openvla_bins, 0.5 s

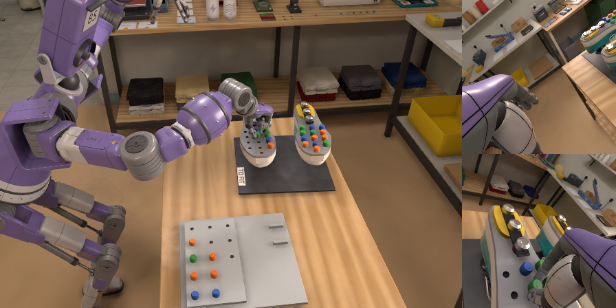R 80 -65 1332, 5 77 63, 68 -49 55, 3, tips 15 34 123, 16 60 125, 7 45 63, -10 43 56. L -219 -476 1548, 1 80 60, -100 7 -7, 96, tips 15 12 123, 21 -106 124, 4 -106 125, -13 -107 122. Base. Camera 911, -1 -80 -60

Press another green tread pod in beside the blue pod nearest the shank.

123 108 102 123 125 130 19 123 97 144 122 160 144 128 128 128 128 128 128 128 128 128 128 128 128 255 128 128 128 128 128 128 128 128 128 128 128 128 128 128 128
